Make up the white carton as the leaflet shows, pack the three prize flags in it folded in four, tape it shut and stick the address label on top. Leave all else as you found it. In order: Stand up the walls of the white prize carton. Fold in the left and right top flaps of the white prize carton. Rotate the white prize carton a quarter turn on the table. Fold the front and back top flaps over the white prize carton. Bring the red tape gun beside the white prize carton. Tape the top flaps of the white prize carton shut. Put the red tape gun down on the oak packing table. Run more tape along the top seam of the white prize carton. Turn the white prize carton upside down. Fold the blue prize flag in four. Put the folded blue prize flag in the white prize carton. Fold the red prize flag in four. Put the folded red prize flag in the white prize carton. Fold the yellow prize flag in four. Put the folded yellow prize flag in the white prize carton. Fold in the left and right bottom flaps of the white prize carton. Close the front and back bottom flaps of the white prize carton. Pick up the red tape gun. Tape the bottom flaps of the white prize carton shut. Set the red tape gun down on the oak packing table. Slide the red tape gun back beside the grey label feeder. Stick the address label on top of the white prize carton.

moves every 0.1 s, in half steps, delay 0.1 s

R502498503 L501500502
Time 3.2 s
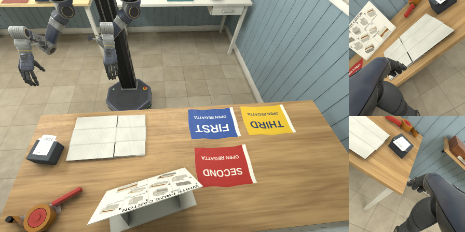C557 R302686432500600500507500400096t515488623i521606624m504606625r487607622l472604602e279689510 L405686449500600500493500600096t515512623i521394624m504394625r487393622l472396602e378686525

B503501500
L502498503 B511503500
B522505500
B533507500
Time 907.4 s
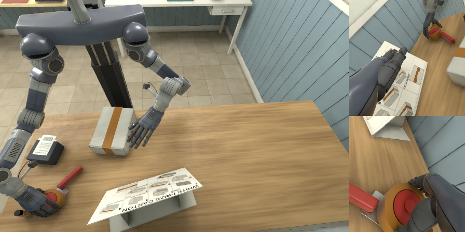C557 R360724270500600500580500440096t515487622i521607624m504603626r487600622l472597606e326684359 L471674337487597482557522579027t555396574i527357597m505350606r482355598l460376584e512682420

R488496461498526501500
R489496463499526498500
R488494461499528498500
R488494461498528501500
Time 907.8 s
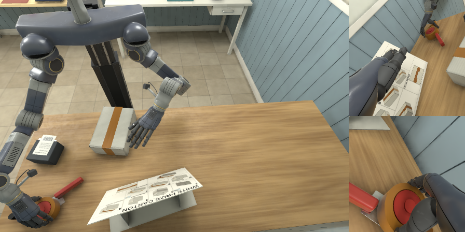C557 R357724260501600500566500425096t515487622i521607624m504603626r487600622l472597606e327681355 L471674337487597482557522579027t555396574i527357597m505350606r482355598l460376584e512682420

R488494464498524501500e506478478
R494500479498514501500
R499508496t498525504i497483504m502486500r502492501
R500506503500500500500t499508503i499494502m501495501r501497501
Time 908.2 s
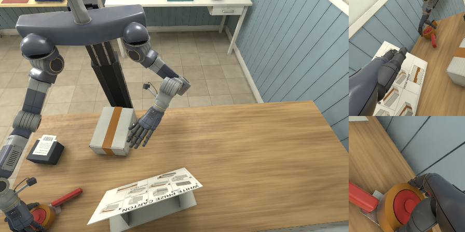C557 R355725254500600500554500416096t515486622i521607624m504603626r487600622l472597606e329678351 L471674337487597482557522579027t555396574i527357597m505350606r482355598l460376584e512682420

Rt500499500i500501500m500501500r500501500l500501500
Rt501500500i500503499m500503500r500503500l500502499
Rt501500500i500505497m500504498r500504500l500503499
Rt500499500m500505498r500505500l500504498
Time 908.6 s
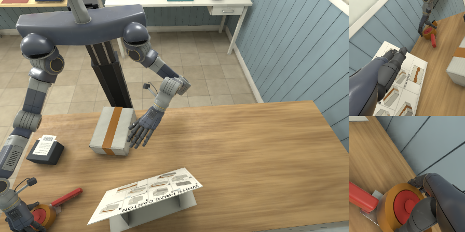C557 R355725254500600500555499416096t515482621i521609623m504605626r487602622l472598606e329678351 L471674338487597482557522579027t555396574i527357597m505350606r482355598l460376584e512682420

Rt500492495i500511492m500512493r500515493l500515490
Rt500484489i500519483m500515490r501518490l499518487
Rt502486490i500516486m500511492
Rt499494495i500506495m500508494r500509494l499508493
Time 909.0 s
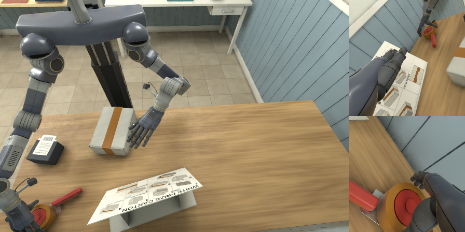C557 R355726254500600500555500416096t515471614i521623612m504619617r488619614l472614595e329678351 L471674337487597482557522579027t555396574i527357597m505350606r482355598l460376584e513682420

Rt499499499i500499503r500505496l499505495
Ri500497503
Rt500501500
hold
hold
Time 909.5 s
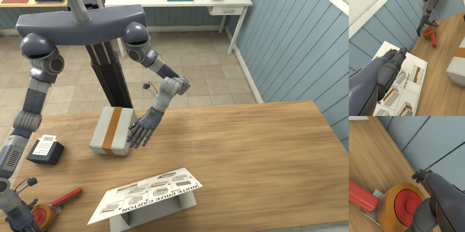C557 R355726254500600500555500416096t515468611i521625611m504625613r488625609l470621589e329678351 L471674337487597482557522579027t555396574i527357597m505350606r482355598l460376584e513682420

R501478504
R499460506
R499452506
R499454506
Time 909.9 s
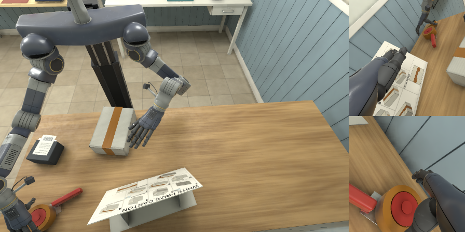C557 R355720254500600500555500416096t515468611i521625611m504625613r488625609l470621589e328677351 L471674337487597482557522579027t555396574i527357597m505350606r482355598l460376584e513682420

R499454506
R501456504
R501472504
R500490503
